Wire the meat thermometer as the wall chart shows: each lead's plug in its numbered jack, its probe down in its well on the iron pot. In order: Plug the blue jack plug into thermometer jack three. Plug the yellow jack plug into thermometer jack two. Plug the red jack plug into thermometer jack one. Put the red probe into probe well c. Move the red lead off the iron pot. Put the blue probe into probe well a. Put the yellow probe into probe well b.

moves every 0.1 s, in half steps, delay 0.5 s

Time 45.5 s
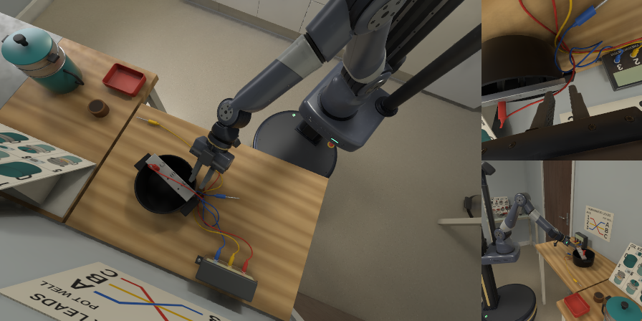C572 R479660281455561434583501444026e558562343

hold
R499498502
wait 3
R494502489
R485504477
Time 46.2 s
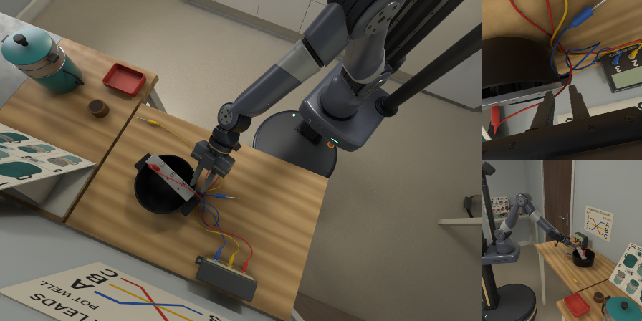C572 R479660280456560434583500444026e558563343

R481504467
R478500463
R476496463
R477498461
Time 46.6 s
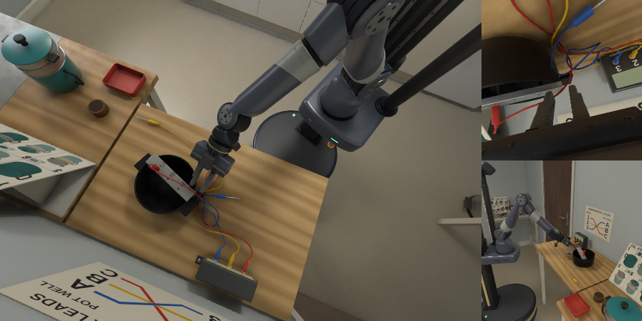C572 R478660279455560434583500444026e557564342

R479500461
R478502463
R481504471
R489504478
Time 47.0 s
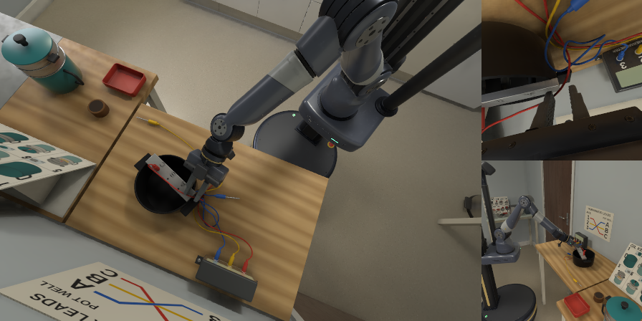C572 R473661272456560434583500444026e554567338

R503494497
R514480514
R524464527
R530456527
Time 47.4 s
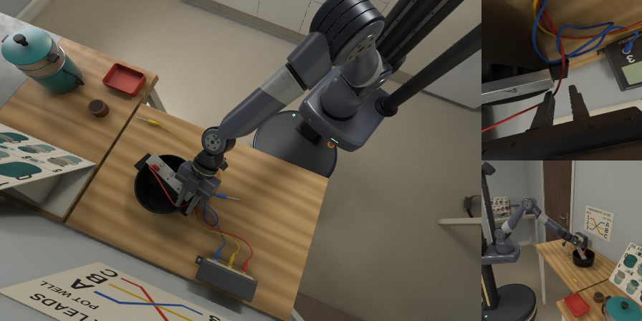C572 R468662264456561434583500444026e551572334

R532454523
R528462517
R515478510
R506492502
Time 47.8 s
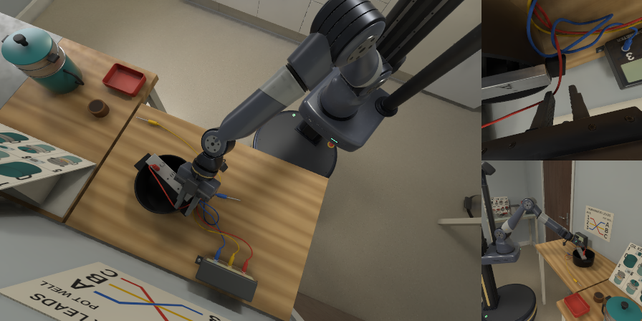C572 R470659265456560434583500444026e554569335

hold
hold
R514484503496502490500
R528474505489502478500
